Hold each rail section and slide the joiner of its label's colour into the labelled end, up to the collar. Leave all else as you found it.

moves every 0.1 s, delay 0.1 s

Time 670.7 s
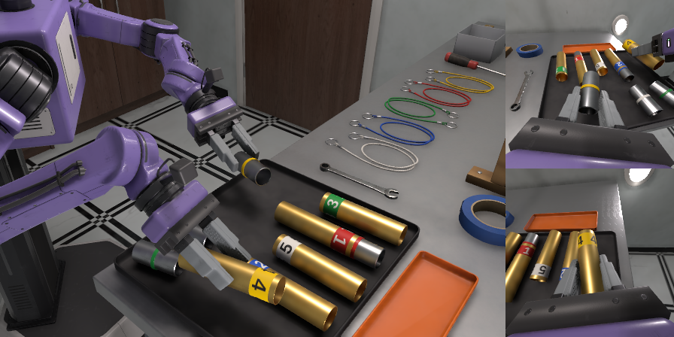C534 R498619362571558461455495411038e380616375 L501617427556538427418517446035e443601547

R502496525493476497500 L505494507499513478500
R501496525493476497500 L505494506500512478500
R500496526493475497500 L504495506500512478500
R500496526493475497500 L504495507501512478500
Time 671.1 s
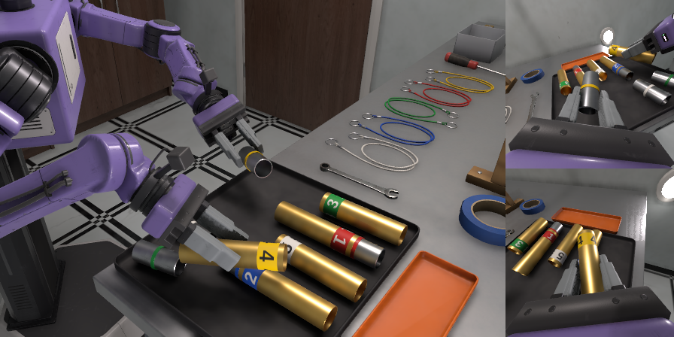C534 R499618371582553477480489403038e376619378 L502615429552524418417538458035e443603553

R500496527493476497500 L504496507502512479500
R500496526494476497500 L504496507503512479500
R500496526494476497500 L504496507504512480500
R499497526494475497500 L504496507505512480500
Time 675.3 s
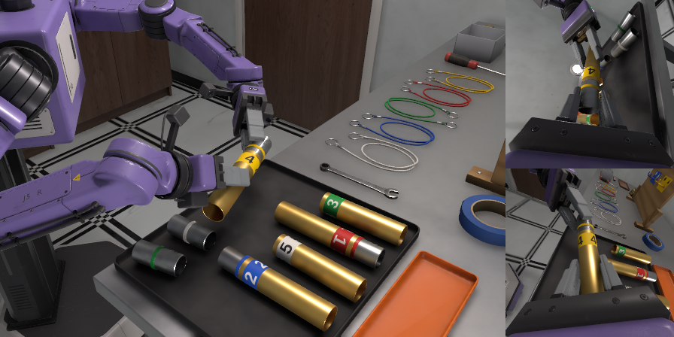C534 R496614409559551563580454462038e384612372 L504612431509518402478596516035e444586547

L496500493
L497500494
L497500494
hold
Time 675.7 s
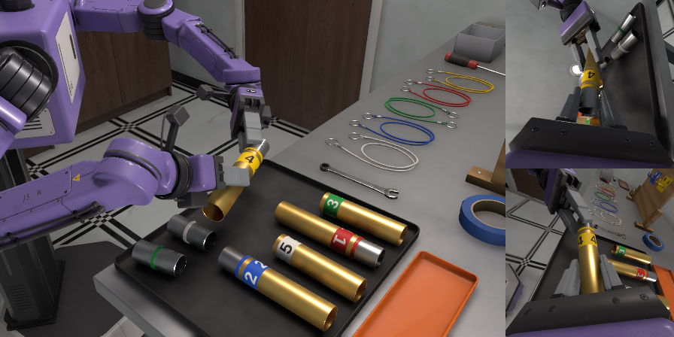C534 R496614409559551563580454462038e384612372 L503613429509518402479596516035e444586545

hold
hold
L498499498500501500517
hold
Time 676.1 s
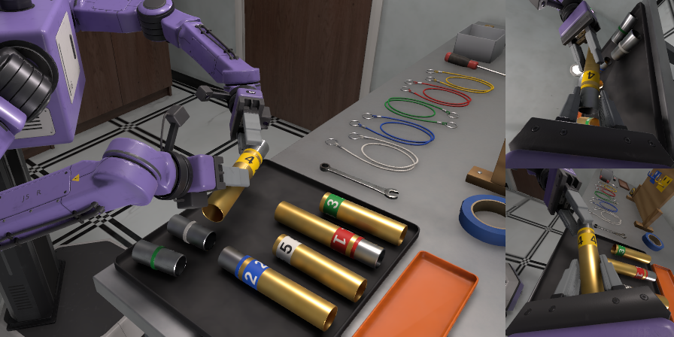C534 R496614409559551563580454462038e384612372 L502613428510518402479596516035e444587545

hold
hold
L500500501
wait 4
R500499500501501500500 L499499506
R500499498501502500500 L498497512
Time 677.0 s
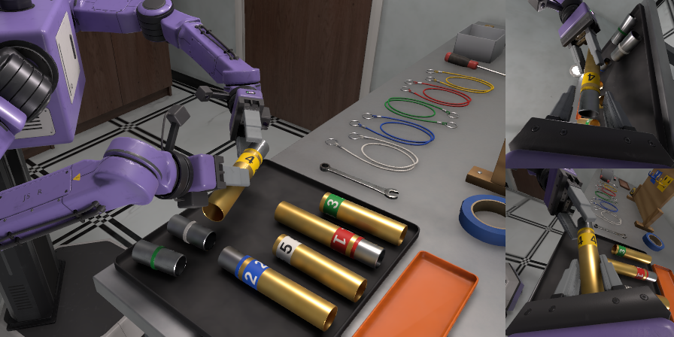C534 R496614409559551563580454462038e384612372 L502613428509518402479596516052e444587544

R500499495502506500500 L497493524
R501499491503511501500 L495489534
R502500486505517501500 L492483538
R502500482506521502500 L489479537
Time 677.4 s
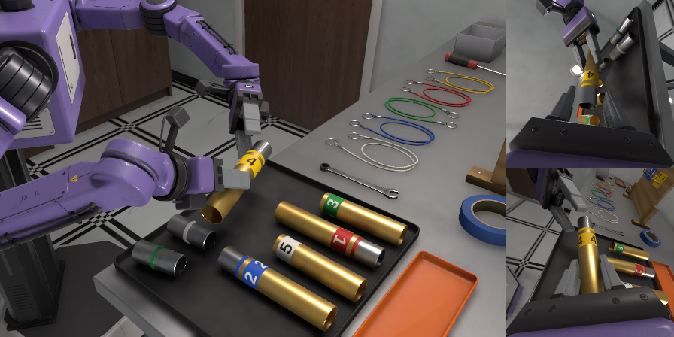C534 R497614408562550560578455457038e383613373 L501611434509518402479596516052e445584552

R502500478507523502500 L489481527
R502500476508524502500 L492485517
R502501475508524502500 L495492508
R502502475507524502500 L498496503500500500500
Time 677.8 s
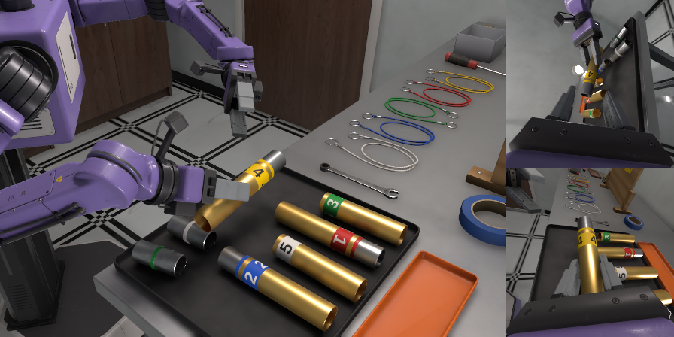C534 R498615400576548544563462433038e376617376 L498605444509518402479596516052e445578565

R502502475507524502500
R501501475507524502500
R501501475507524502500
R500501475507524502500
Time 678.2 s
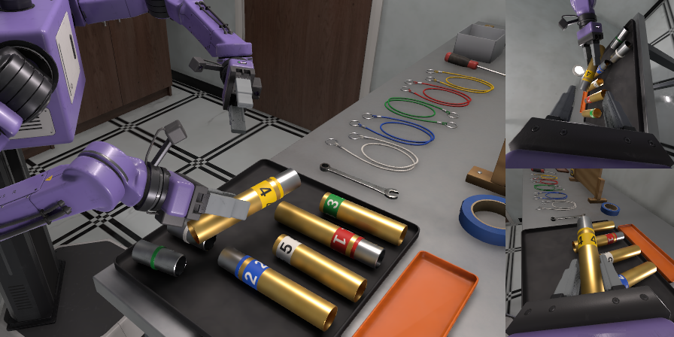C534 R498616392583548528546469417038e373617378 L498604445509518402479596516052e444578565

R500502475507524502500
R500502475507524502500
R500502475507524502500
R500502475507524502500
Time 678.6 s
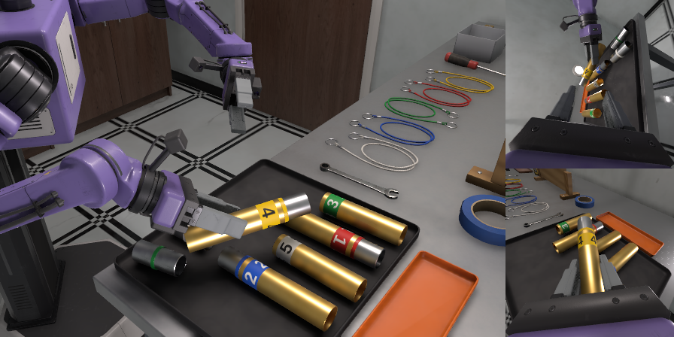C534 R499617384587549508521477405038e371618379 L498604445509518402479596516052e444578565

R499501475507524502500
R499502475507524502500
R498502475506524502500
R498502475506524502500
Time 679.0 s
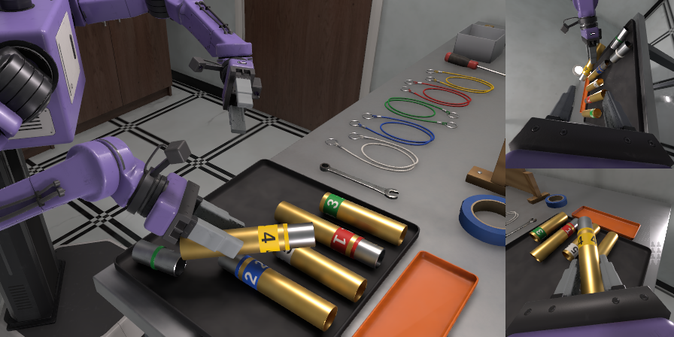C534 R499618375585552488495486401038e373618378 L498604445509518402479596516052e444578565

R498501476506524502500
R498501476507525502500
R498502476507525502500
R497503476507524502500
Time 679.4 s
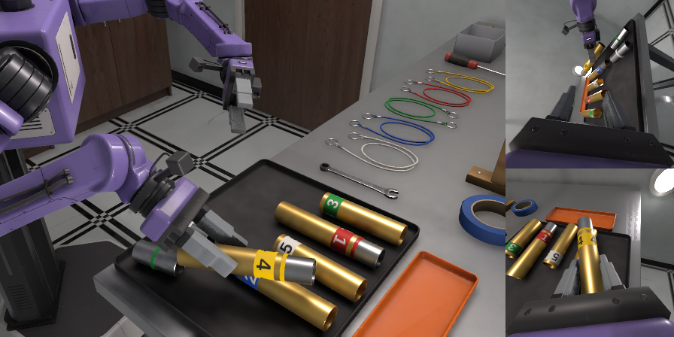C534 R498619367577556469468492406038e377616376 L498604444509518402479596516052e444578565

R497503478506523502500
R497503481506522502500
R498506486504517502500
R498511491503512501500
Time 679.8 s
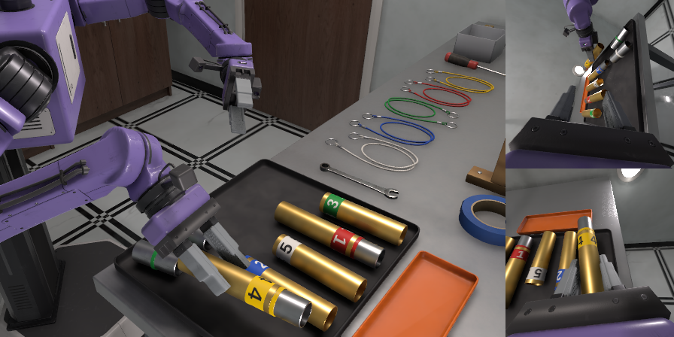C534 R497621359565561454443498418037e382612373 L498604444509519402479596516052e444578565

R499518496
R499524499501503500500
R499525500
R499523500
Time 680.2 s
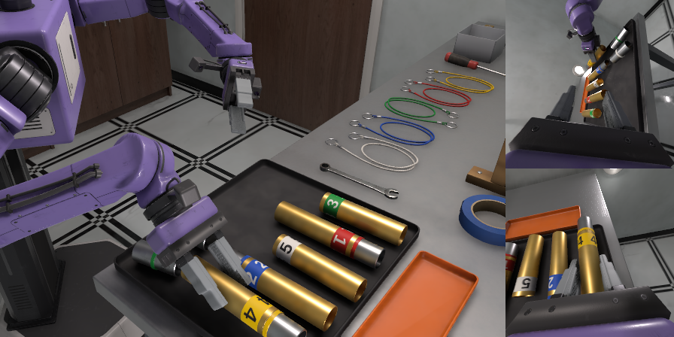C534 R497626357559563450435500424038e384611372 L498604445509518402479596516052e444578565

R499517501
R499510501
R500504500
hold
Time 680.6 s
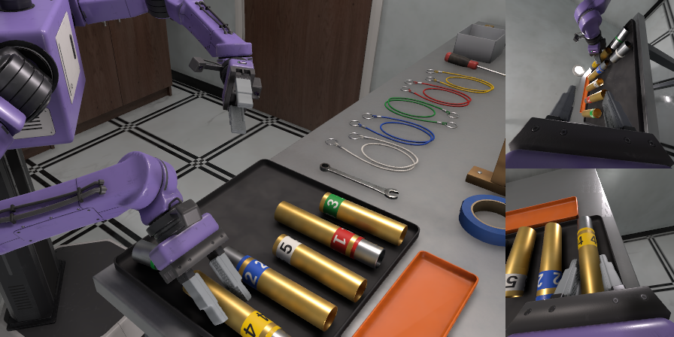C534 R497633356559563449435500424038e383613373 L498604445509518402479596516052e444578565

hold
R501502500500500501515
hold
hold
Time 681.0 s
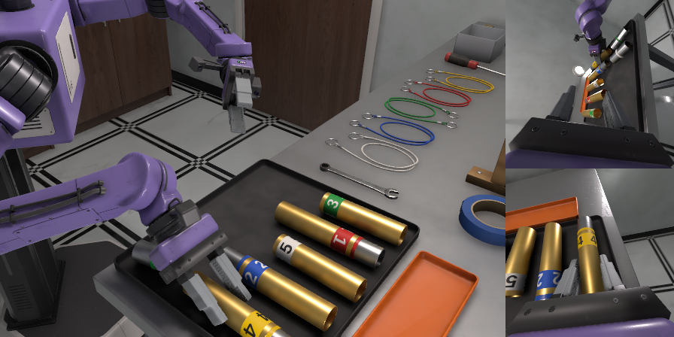C534 R497633357559563449435500424051e383613373 L498604445509518402479596516052e444578565

hold
hold
hold
hold
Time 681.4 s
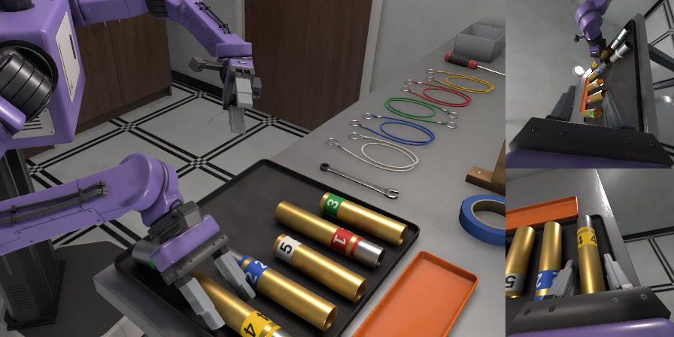C534 R497633356558563449435500424053e383613373 L498604445509518402479596516052e444578565

R500499500 L500499501
R500495500e500499502 L500495501e500495500
R500489500e500493502 L500489501e500489500
R499483500e500485501 L500483500e500483500
R499477500e500479500 L500477500e500478500
R499471500e500475499 L499472500e500473500
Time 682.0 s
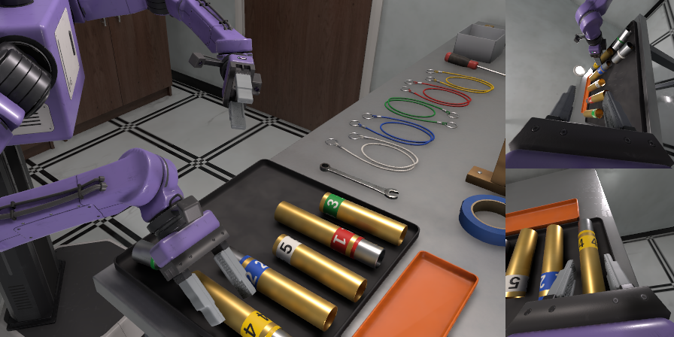C534 R497629356558563449435500424053e383609373 L498600445509518402479596516052e444573565

R500468500e501473499 L500469500e500471500
R500469500e501472499 L500469500e500470500
R500471500e500473500 L500471500e500472500
R500473500e500473500 L500472500e500472500
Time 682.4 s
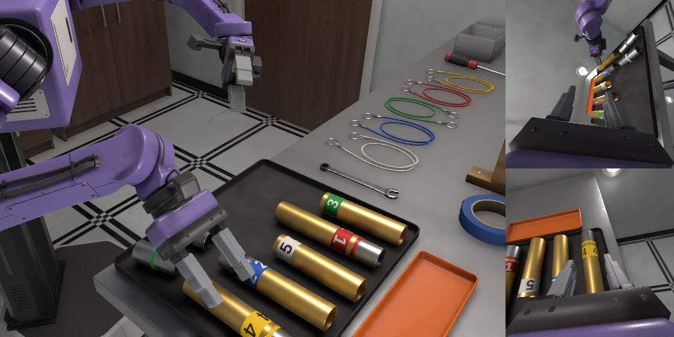C534 R497620356558563449435500424053e383602373 L498592445509518402479596516052e444566565

R500473500e500473500 L500473500e500473500
R500474500e500473500 L500474501e500474500
R500473501e500473500 L499473501e500473500
R500474501e500473500 L499474501e500474500
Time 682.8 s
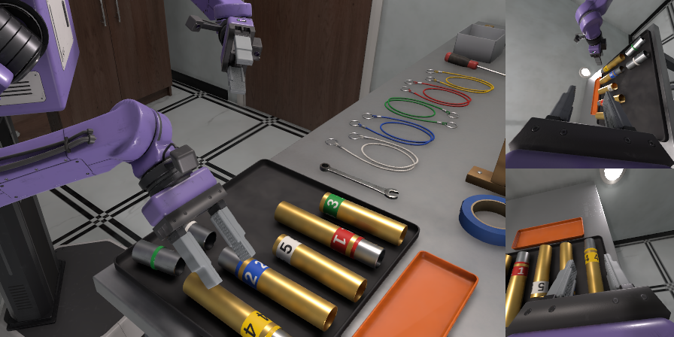C534 R497611356558563449435500424053e383593373 L498582445509518402479596516052e444557565

R500473501e500473500 L500473500e500473500
R500472500e500473500 L500472500e500473500
R500473500e500473500 L500473500e500473500
R500473500e500473500 L500473500e500474500
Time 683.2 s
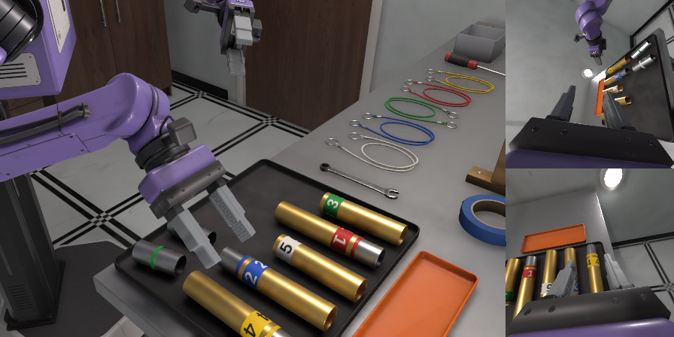C534 R497601356558563449435499424053e383582373 L498572445509518402479596516052e444546565

R500473500e499473500 L500474500e500474500
R500472500e500473500 L500472500e500473500
R500473500e499473500 L500473500e500473500
R499472500e500473500 L500472500e500472500
